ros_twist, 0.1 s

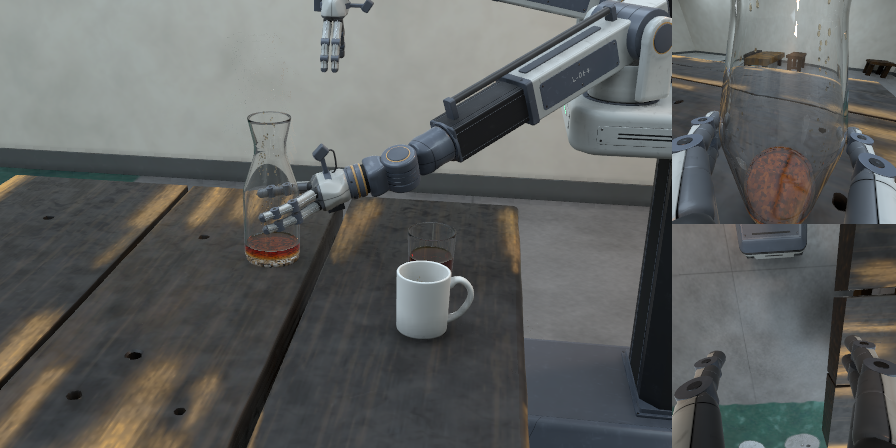R 650 61 1049, 0 0 -100, 0 100 0, 126, tips 0 -75 146, 12 74 147, -12 74 147. L 681 585 895, 92 29 -25, 30 -95 0, 126, tips 0 76 145, 12 -74 146, -12 -74 146. Camera 313 2033 1466, 15 -91 -38, -99 -17 0

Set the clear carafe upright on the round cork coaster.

right_twist: {linear: {x: 0.000, y: 0.000, z: 0.000}, angular: {x: 0.00, y: 0.00, z: 0.00}}
right_gripper: {position: 0.126}
right_thumb: {thumb_x: 0.000, thumb_y: 0.000, thumb_z: 0.000}
right_index: {index_x: 0.000, index_y: 0.000, index_z: 0.000}
right_middle: {middle_x: 0.000, middle_y: 0.000, middle_z: 0.000}
left_twist: {linear: {x: 0.000, y: 0.000, z: 0.000}, angular: {x: 0.00, y: 0.00, z: 0.00}}
left_gripper: {position: 0.126}
left_thumb: {thumb_x: 0.000, thumb_y: 0.000, thumb_z: 0.000}
left_index: {index_x: 0.000, index_y: 0.000, index_z: 0.000}
left_middle: {middle_x: 0.000, middle_y: 0.000, middle_z: 0.000}
